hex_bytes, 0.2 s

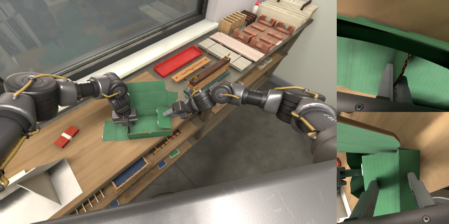R 5 651 424, -69 71 11, 71 65 27, 50. L -201 709 389, 1 100 -5, 99 0 16, 2. Base. Head -11 56. Camera 737, 0 83 56, 100 0 0

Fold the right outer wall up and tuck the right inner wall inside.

7F07E38415F68E374B8BB800800800800800800FFF800800800800800
